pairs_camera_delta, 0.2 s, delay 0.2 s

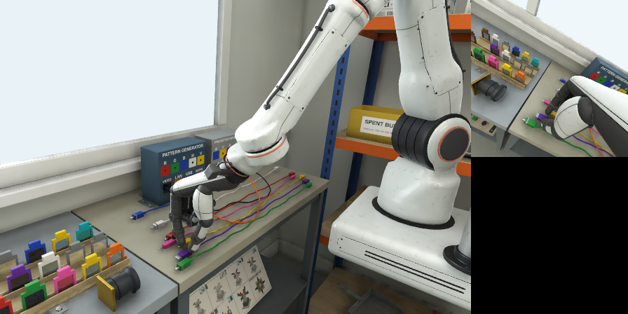R -107 186 690, -15 97 19, -78 -24 58, 3, tips 21 48 177, 22 84 178, 9 62 106, -14 57 94, -30 55 84. Base. Camera 427, 6 -95 -30

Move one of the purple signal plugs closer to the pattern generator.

position x=-1 y=+9 z=+2 rotation rx=-0.1 ry=-0.1 rz=+0.2 grip=+1 thumb thumb_x=+0 thumb_y=-1 thumb_z=+0 index index_x=-1 index_y=+1 index_z=+1 middle middle_x=+0 middle_y=+0 middle_z=+0 ring ring_x=+0 ring_y=+0 ring_z=+0 little little_x=+0 little_y=+0 little_z=+0 | base forward=+0 left=+0 turn_left=+0.0
